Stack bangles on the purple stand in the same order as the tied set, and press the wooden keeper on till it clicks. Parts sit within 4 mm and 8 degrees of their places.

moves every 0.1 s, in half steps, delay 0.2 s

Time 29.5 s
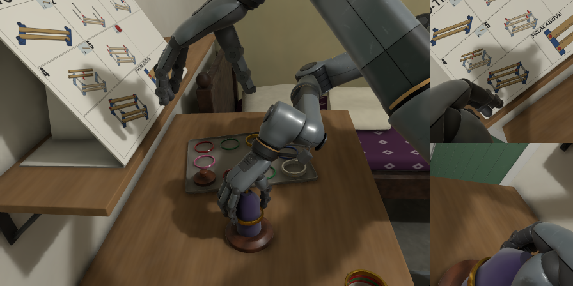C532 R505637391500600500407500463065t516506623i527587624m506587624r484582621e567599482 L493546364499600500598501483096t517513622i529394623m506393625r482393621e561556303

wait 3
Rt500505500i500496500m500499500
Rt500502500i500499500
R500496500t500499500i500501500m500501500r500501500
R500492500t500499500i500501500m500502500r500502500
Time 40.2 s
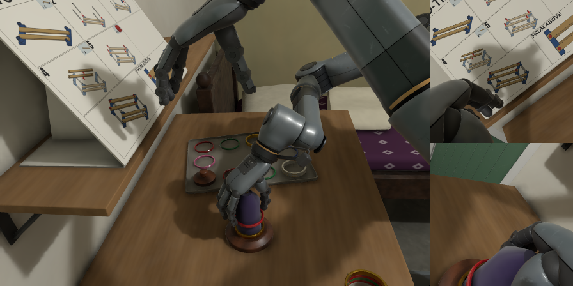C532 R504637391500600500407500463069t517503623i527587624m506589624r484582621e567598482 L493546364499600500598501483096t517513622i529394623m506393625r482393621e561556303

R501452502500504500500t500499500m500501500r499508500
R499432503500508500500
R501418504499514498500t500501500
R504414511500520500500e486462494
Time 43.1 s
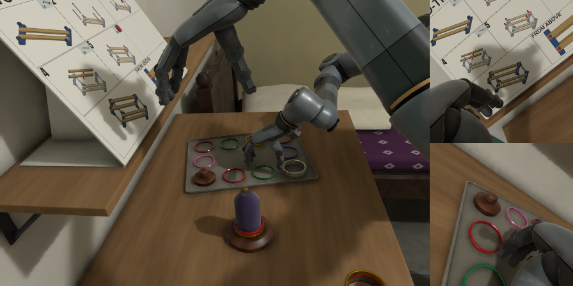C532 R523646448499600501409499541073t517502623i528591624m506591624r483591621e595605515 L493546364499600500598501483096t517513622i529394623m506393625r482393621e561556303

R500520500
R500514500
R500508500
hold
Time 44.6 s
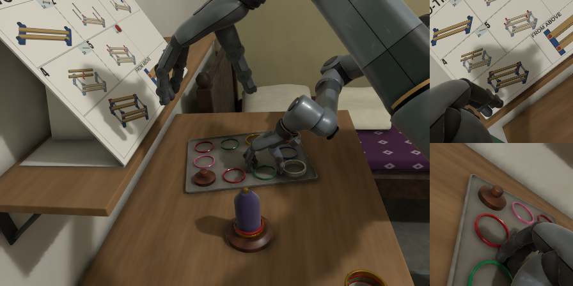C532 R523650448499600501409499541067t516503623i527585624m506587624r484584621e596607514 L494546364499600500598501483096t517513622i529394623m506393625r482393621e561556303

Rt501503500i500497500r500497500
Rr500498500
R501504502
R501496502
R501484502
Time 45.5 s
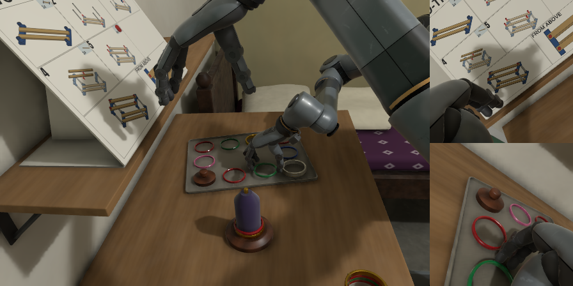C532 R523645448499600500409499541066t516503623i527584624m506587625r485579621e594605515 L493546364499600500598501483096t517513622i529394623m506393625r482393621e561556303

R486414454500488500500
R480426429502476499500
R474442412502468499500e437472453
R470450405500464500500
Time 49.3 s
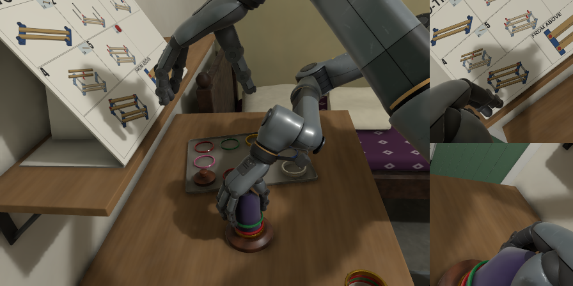C532 R504637391500600500407500463067t516503624i527585624m506587625r485579621e567599482 L493546364499600500598501483096t517513622i529394623m506393625r482393621e561556303

R500468500i500504500m500504500r500504500
R500444500500502500500t501500500i500505500r499509500
R499422503500504500500t500501500r499509500
R499412511500508500500
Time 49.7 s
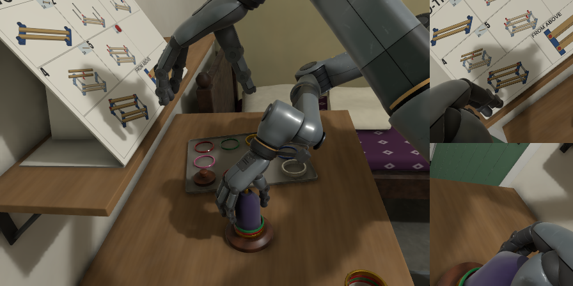C532 R504632391500600500407500463072t517501624i527588625m506590625r484583621e566596481 L493546364499600500598501483096t517513622i529394623m506393625r482393621e561556303

R499416523500510500500e488460510
R496440554500510500500
R492472582500512500500
R491504599500512500500
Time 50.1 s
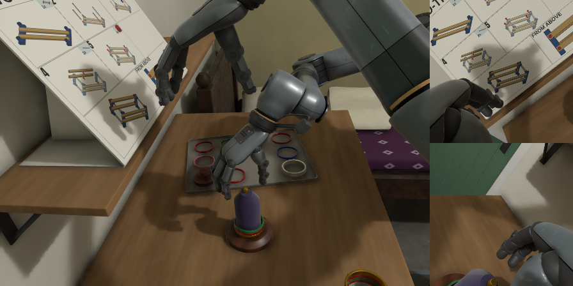C532 R504614394499600500405499469073t517502624i528591625m506591625r483591621e564589485 L493546363499600500598501483096t517513622i529394623m506393625r482393621e561556303

R492528601500510500500
R493548597502512499500
R493560590502512499500
R491568587500510500500e548520554
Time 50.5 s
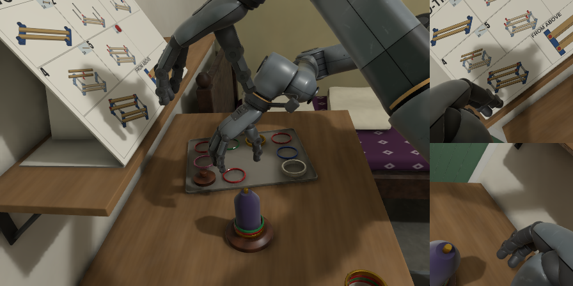C532 R502616416499600499403499477073t517502624i528591625m506591625r483591621e573593499 L493546364499600500598501482096t517513622i529394623m506393625r482393621e561556303

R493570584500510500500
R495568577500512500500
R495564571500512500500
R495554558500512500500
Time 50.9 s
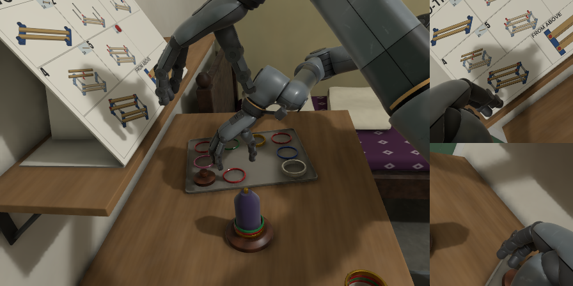C532 R501631435499600500401499485073t517502624i528591625m506591625r483591621e584598510 L493546364499600500598501483096t517513622i529394623m506393625r482393621e561556303

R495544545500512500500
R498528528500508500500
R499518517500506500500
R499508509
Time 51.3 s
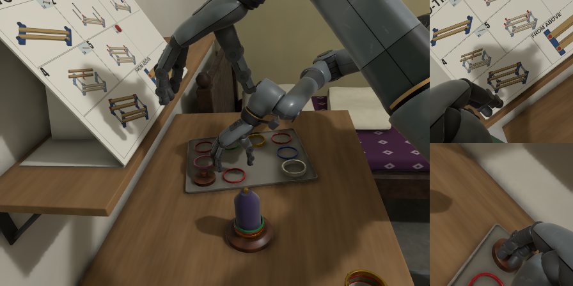C532 R500642446499600500400499494073t517502624i528591625m506591625r483591621e589601513 L493546364499600500598501483096t517513622i529394623m506393625r482393621e561556303

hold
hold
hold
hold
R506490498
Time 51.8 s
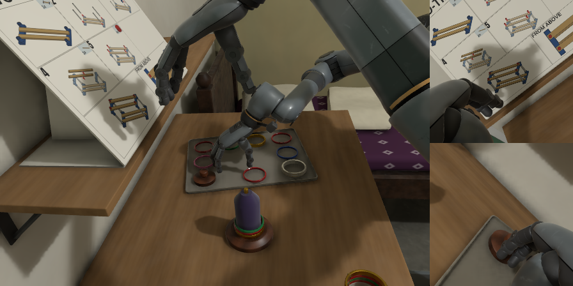C532 R500644448499600500400499496073t517502624i528591625m506591625r483591621e590602513 L493546364499600500598501483096t517513622i529394623m506393625r482393621e561556303

R512482498
R535484497
R557490495e526494523
R560502496
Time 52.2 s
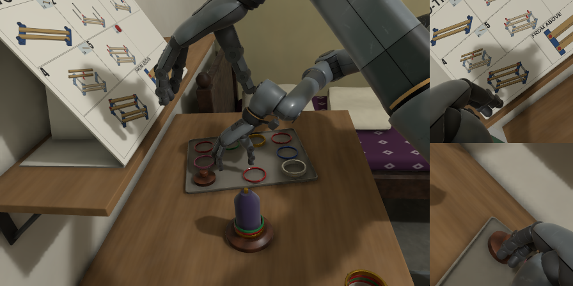C532 R504641447499600500400499495073t517502624i528591624m506591625r483591621e592601515 L493547364499600500598501483096t517513622i529394623m506393625r482393621e561556303

R551512497
R530516497
R513516500
R504512499
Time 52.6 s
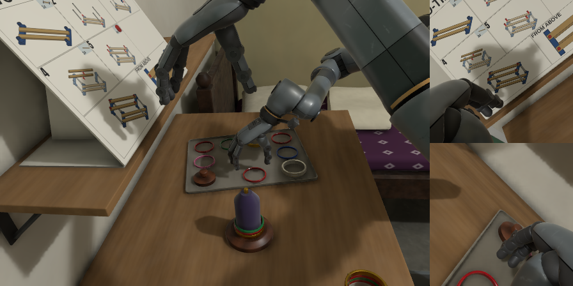C532 R514643447499600500400499496073t517502624i528591624m506591625r483591621e597602518 L494546364499600500598501482096t517513622i529394623m506393625r482393621e561556303

R502504499
hold
hold
R500504500
R500510500
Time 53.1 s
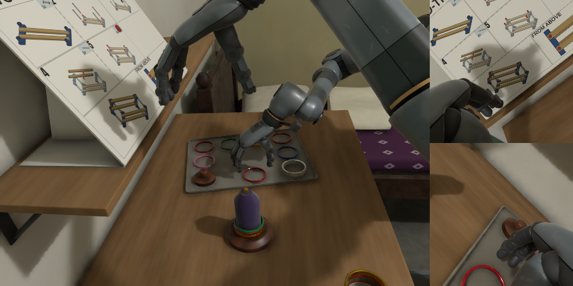C532 R515644447499600500400499496073t517502624i528591624m506591625r483591621e598602518 L493546364499600500598501483096t517513622i529394623m506393625r482393621e561556303

R502518499
R503524501
R501524502
R500520500
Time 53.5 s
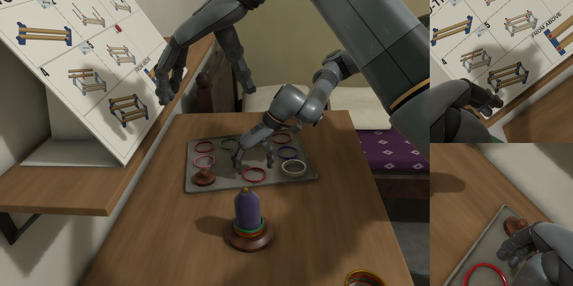C532 R515647446499600500400499495073t517502624i528591624m506591625r483591621e599604518 L493546364499600500598501483096t517513622i529394623m506393625r482393621e561556303

R499514498
R500508500
hold
Rm500501500
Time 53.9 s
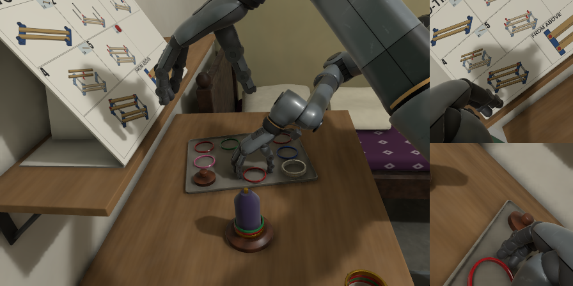C532 R515650447499600500400499496073t517502624i528591624m506591624r483591621e599605518 L494546364499600500598501483096t517513622i529394623m506393625r482393621e561556303

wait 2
R500508500t500505500i499494500m500495500r500495500
hold
Ri499494500r500495500
Rt501506500m500495500r500496500
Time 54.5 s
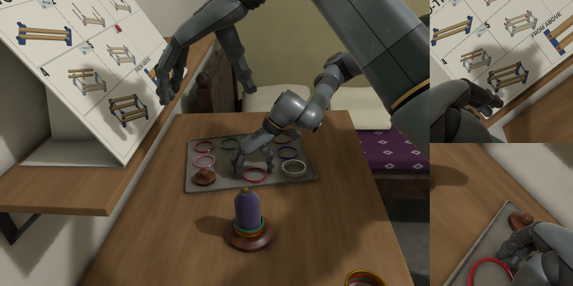C532 R515650447499600500400499496070t516502623i527587625m506589624r484588621e599605518 L494546364499600500598501483096t517513622i529394623m506393625r482393621e561556303

Rt501502500i500499500
Rt501503500i500499500m500500501r500496500
Ri500498500r500496500
Rt500504500
Ri500497500r500498500
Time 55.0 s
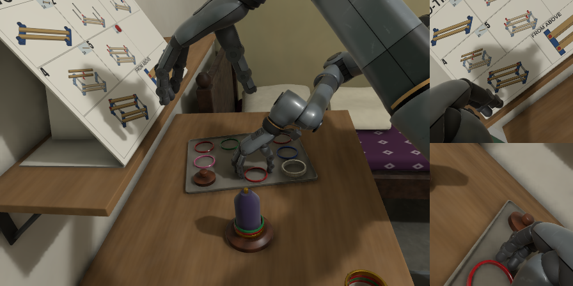C532 R515650447499600500400499495067t516502623i527585625m506587624r484583621e599605518 L494546364499600500598501483096t517513622i529394623m506393625r482393621e561556303

hold
R500504500
R501496502
R501484502
R500466500i500498500m500499500
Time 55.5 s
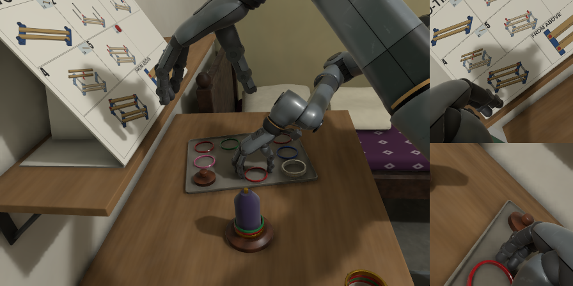C532 R515650447499600500400499496067t516503623i527585625m506588625r484580621e599605518 L494546364499600500598501483096t517513622i529394623m506393625r482393621e561556303

R501442497
R499424498e482466508
R498410486500496500500e469460501
R494406468500494500500e458466488
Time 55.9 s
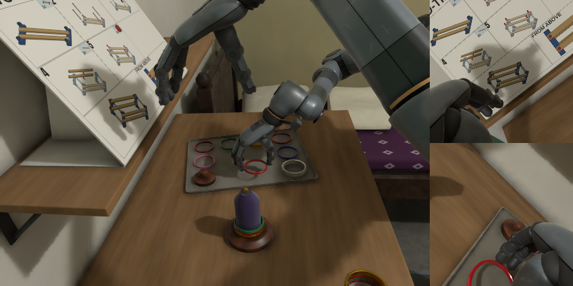C532 R515639446499600500400499496066t516503623i527585625m506587625r484580621e597600519 L494546364499600500598501483096t517513622i529394623m506393625r482393621e561556303

R490420440502490499500e442476468
R486440416502486499500e429484449
R482452403500486500500e428486439
R482458401500484500500
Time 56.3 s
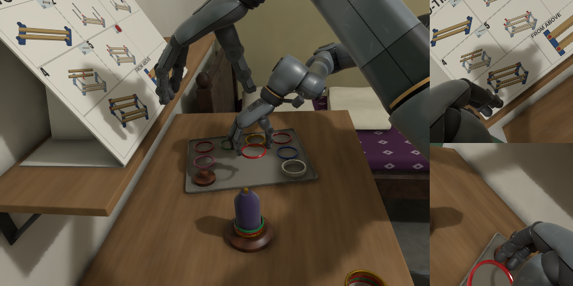C532 R513621434499600500401499488066t516503623i527585625m506587625r484580621e585595513 L494546364499600500598501483096t517513622i529394623m506393625r482393621e561556303

R483466398500484500500
R483472398500486500500
R483482400500486500500
R485490406498484501500
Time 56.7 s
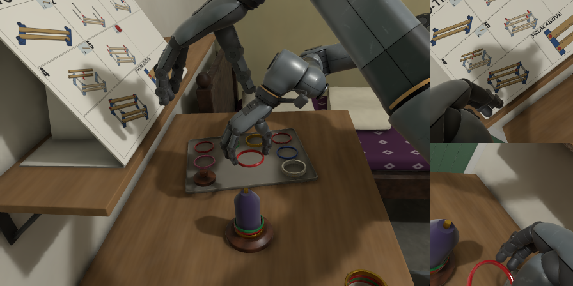C532 R508614412500600501403500477066t516503623i527585625m506587625r484580621e570591497 L493546364499600500598501483096t517513622i529394623m506393625r482393621e561556303

R488496420498484501500
R490502440498486501500
R492504461498490501500
R497502476498492501500
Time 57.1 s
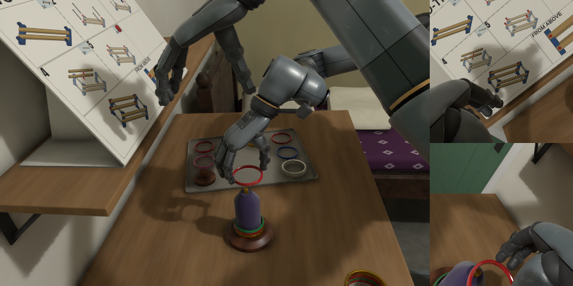C532 R505613394500600500406501466066t516503623i527585625m506587625r484580621e564589483 L493546363499600500598501483096t517513622i529394623m506393625r482393621e561556303

R499500490
hold
hold
R500508500
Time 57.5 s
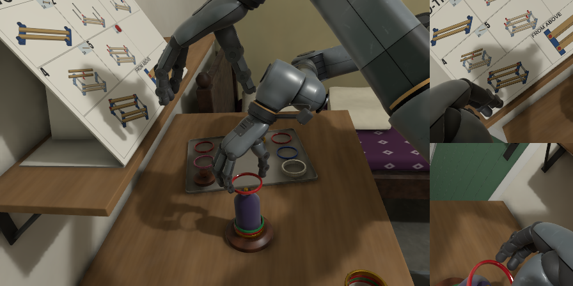C532 R505613391500600500407500463066t516503623i527585625m506587625r484580621e563589481 L493546364499600500598501483096t517513622i529394623m506393625r482393621e561556303

R500518500e501500502
R499532498
R497546499
R499558498
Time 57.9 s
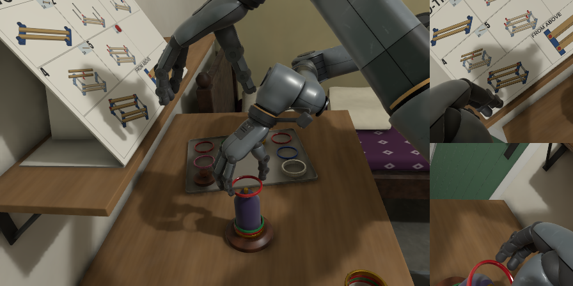C532 R504617391500600500407500463066t516503623i527585625m506587625r484580621e563590482 L493546364499600500598501483096t517513622i529394623m506393625r482393621e561556303

R500560500
R503556501
R503550501
R500542500
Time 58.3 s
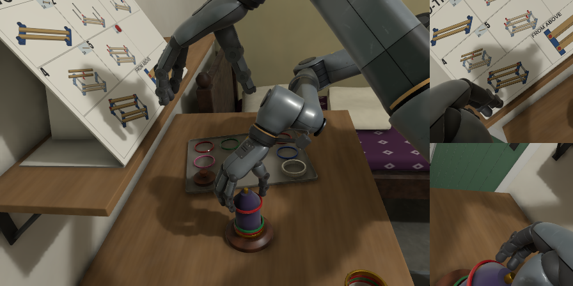C532 R504629391500600500407500463066t516503623i527585625m506587625r484580621e566596482 L493546364499600500598501483096t517513622i529394623m506393625r482393621e561556303

R500532500
R500522500
R502514499
hold
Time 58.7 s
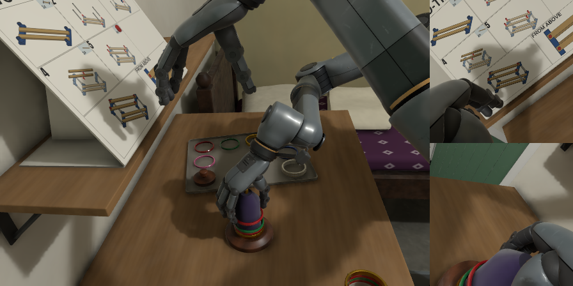C532 R504636391500600500407500463066t516503623i527585625m506587625r484580621e567599482 L493546364499600500598501483096t517513622i529394623m506393625r482393621e561556303

R500500500
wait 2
R500498500
R500496500t500501500i500499500
R500494500t500499500i500501500m500501500r500501500
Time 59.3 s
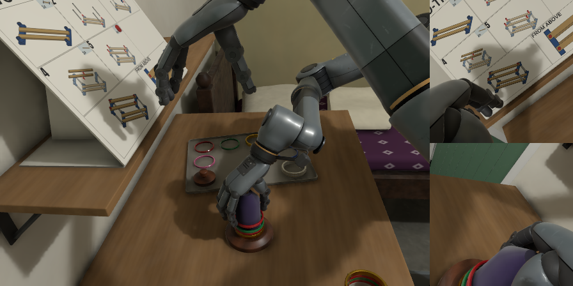C532 R504638391500600500407500463066t516503623i527585625m506587625r484580621e567600482 L493546364499600500598501483096t517513622i529394623m506393625r482393621e561556303

R500494500t500498500i500502500m500502500r500502500
R500484500t500498500i500502500m500503500r500503500
R500470500t500497500i500504500m500504500r500505500
R501446502500498500500t501497500i501507500m500505500r499512500e489472504
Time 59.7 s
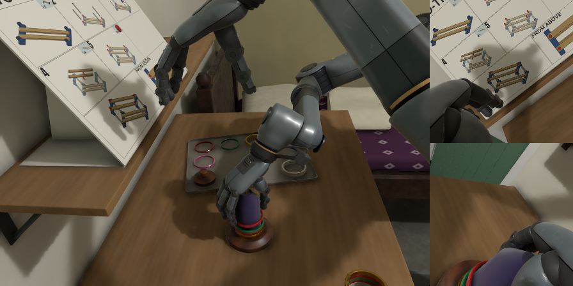C532 R504636391500600500407500463070t516501623i527587625m506588625r484582621e567599482 L493546364499600500598501483096t517513622i529394623m506393625r482393621e561556303

R503424501500494500500t501498500e485460507
R504410507500490500500t501500501
R512414519502488499500
R528440544500486500500
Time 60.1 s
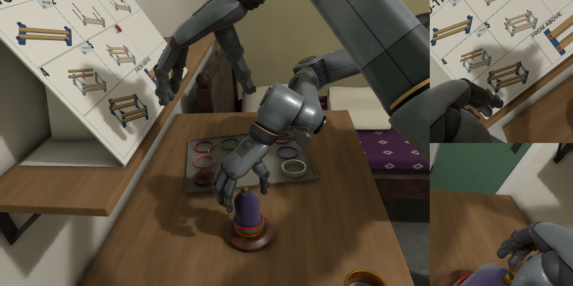C532 R505620391500600500409500459078t517499623i528593625m506593625r483593621e564592483 L493546364499600500598501483096t517513622i529394623m506393625r482393621e561556303

R544470568500486500500t500501500
R555500583500486500500
R559520588500486500500
R559538586499486498500
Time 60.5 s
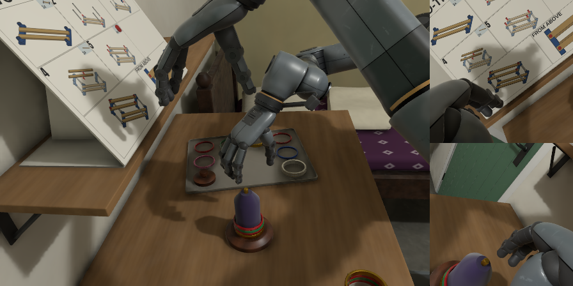C532 R513612404499600500414499449077t517500624i528594625m506593625r483594621e570591497 L493546364499600500598501483096t517513622i529394623m506393625r482393621e561556303

R555546581499484498500e576512583
R554554579501484497500
R552558578500486500500
R554560578500486500500
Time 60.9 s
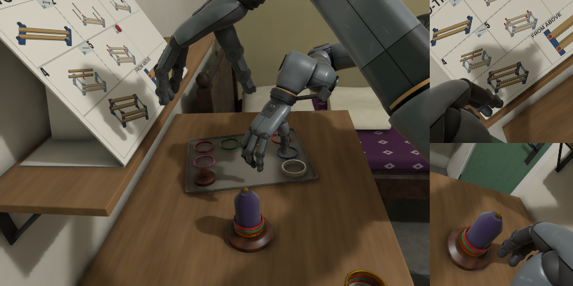C532 R526622422499600500420499440077t517500624i528594625m506593625r483594621e587594515 L493546364499600500598501482096t517513622i529394623m506393625r482393621e561556303

R553558576499486498500
R548554573499486498500
R544552568502486499500
R536544554502486499500
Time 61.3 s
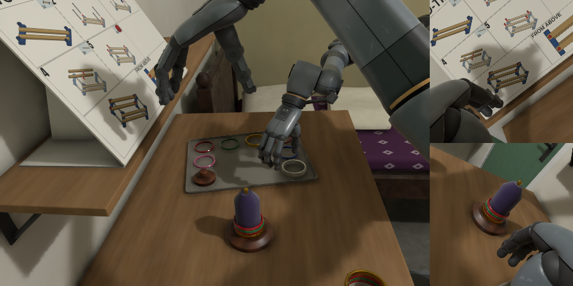C532 R538634439499600499427499431077t517500624i528594625m506593625r483594621e609592528 L494546364499600500598501482096t517513622i529394623m506393625r482393621e561556303

R528538542499486498500
R519526526499490498500
R511516515500494500500
R504508507
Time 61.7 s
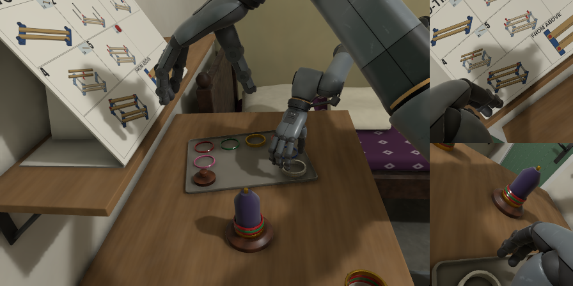C532 R544643448500600499434499425077t517500624i528594625m506593625r483594621e620587533 L494546364499600500598501483096t517513622i529394623m506393625r482393621e561556303

hold
hold
hold
R498508501
R498516501
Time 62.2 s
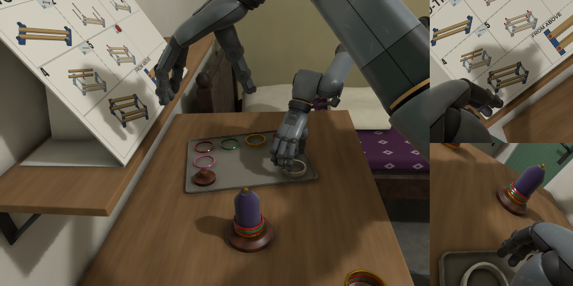C532 R545644449500600499435499424077t517500624i528594625m506593625r483594621e621586533 L493546364499600500598501483096t517513622i529394623m506393625r482393621e561556303

R500522500
R500526500
R500524500
R500518500
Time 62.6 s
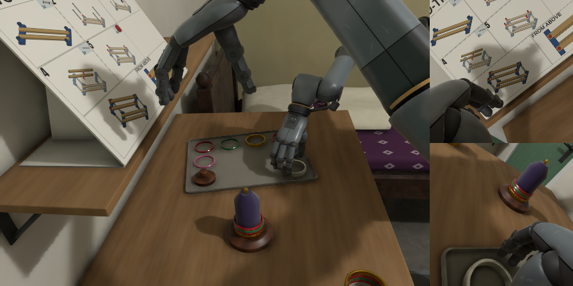C532 R544648449500600499435499424077t517500624i528594625m506593625r483594621e621589532 L493546364499600500598501483096t517513622i529394623m506393625r482393621e561556303

R500512500
R500508500
hold
hold
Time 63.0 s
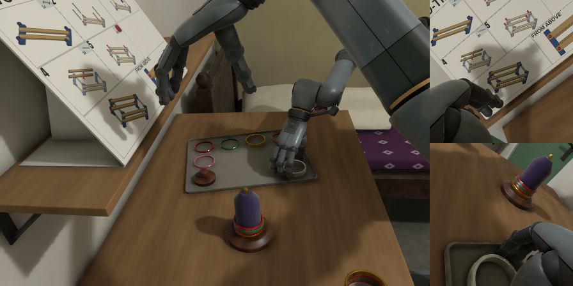C532 R544650449499600499435499424077t517499624i528594625m506593625r483594621e621590532 L494546364499600500598501483096t517513622i529394623m506393625r482393621e561556303

R501508502t500503500i500496500m500497500r500497500
R501510502t500509500i499494500m500495500r500495500
Rt500506500i499494500r500495500
Rt500507500i499494500m500495500r500495500
Rt500507500i500495500m500495500r500495500
Rt500508500m500495500
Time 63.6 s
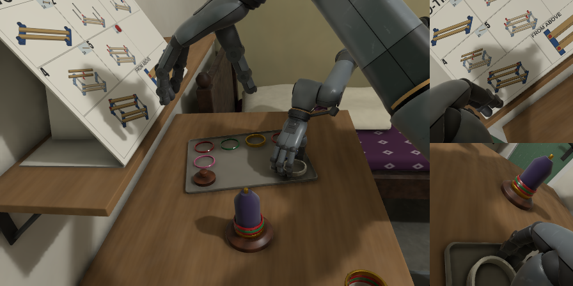C532 R544651449499600499435499424073t517500623i527587625m506591624r484589621e621591532 L494546364499600500598501483096t517513622i529394623m506393625r482393621e561556303

R501508502t500503500i500499500m500495500
Rm500495500r500499500
R501504502t500505501i500498501m500500501r500496500
R501496502t501510501i500495500
R501484502500500500500
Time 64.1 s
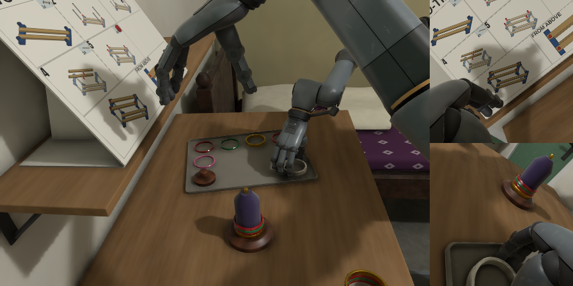C532 R544651449500600500435499424068t516502623i527586625m506587624r484584621e621590532 L494546364499600500598501483096t517513622i529394623m506393625r482393621e561556303

R498468501t501507501m500499500
R496448495t500506500
R491432486
R477430465500502500500
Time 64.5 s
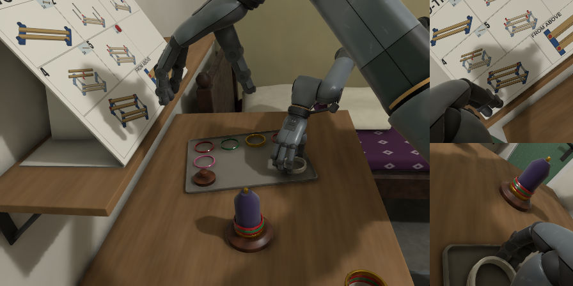C532 R544646449500600500435500424067t517504624i527587625m506587625r484581621e621587533 L493546364499600500598501483096t517513622i529394623m506393625r482393621e561556303

R464432444499506498500e426510477
R453440431499512498500
R449448424500516500500
R450452421501518502500
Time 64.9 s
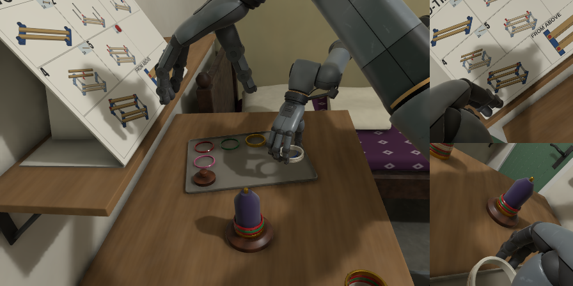C532 R540632442500600499434500425067t516504623i527587625m506587625r484581621e612587531 L494546364499600500598501483096t517513622i529394623m506393625r482393621e561556303

R450452421501520502500
R448454422500520500500
R448458420500518500500
R447466418501518502500t502506500i499494500
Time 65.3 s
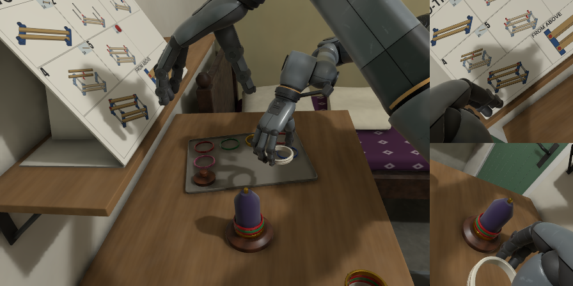C532 R526620423500600500423500437067t516504623i527587625m506587625r484581621e585592515 L494546364499600500598501483096t517513622i529394623m506393625r482393621e561556303

R445472417501518502500
R448482420500518500500
R452492427500518500500
R460498439499518503500
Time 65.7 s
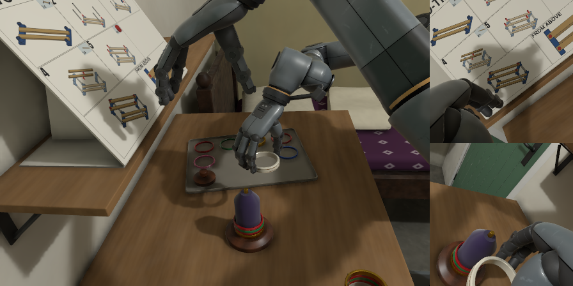C532 R514613405501600500415501448067t517504623i527587625m506587625r484581621e569589496 L493546364499600500598501483096t517513622i529394623m506393625r482393621e561556303

R469502453499518503500
R478504469499514503500
R486502483501508502500
R494502494500504500500
